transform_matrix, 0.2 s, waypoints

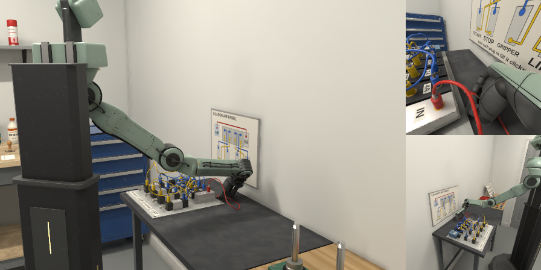R 570 -406 -8, 1 48 -88, 100 0 0, 0, tips 24 41 128, 24 69 129, 8 52 78, -13 50 69. Base. Camera -1187 -767 651, 95 24 -19, 25 -97 0
matrix: 0.002 1.000 0.006 0.570 0.877 -0.005 0.480 -0.406 0.480 0.005 -0.877 -0.008; gripper: 0.000; thumb: 0.024 0.041 0.128; index: 0.024 0.069 0.129; middle: 0.008 0.052 0.078; ring: -0.013 0.050 0.069
base: 0.000 0.000 0.000

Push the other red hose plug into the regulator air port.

matrix: 0.003 1.000 0.007 0.573 0.877 -0.006 0.480 -0.406 0.480 0.005 -0.877 -0.010; thumb: 0.024 0.042 0.127; index: 0.024 0.068 0.129; middle: 0.008 0.052 0.079; ring: -0.013 0.049 0.070
